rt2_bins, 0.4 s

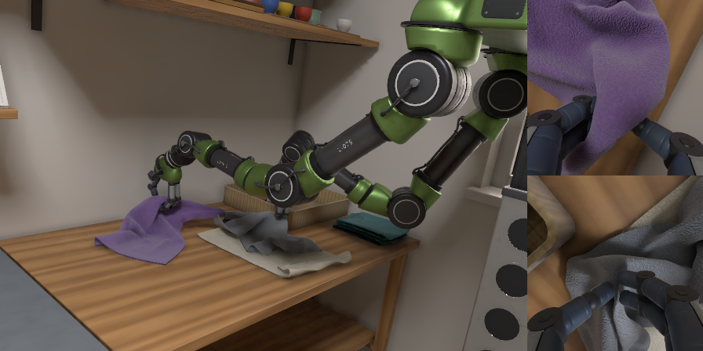R 584 -34 83, 1 1 -100, -85 53 0, 2, tips 0 -9 143, 12 10 145, -12 10 145. L 809 251 79, 20 0 -98, 96 21 20, 6, tips 0 10 142, 12 -11 144, -12 -15 145. Base. Camera -284 1087 533, 63 -74 -23, -73 -67 13

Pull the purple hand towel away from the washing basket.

0 123 122 129 128 128 128 255 128 128 128 128 128 128 128 128 128 128 128 128 128 128 128 255 128 128 128 128 128 128 128 128 128 128 128 128
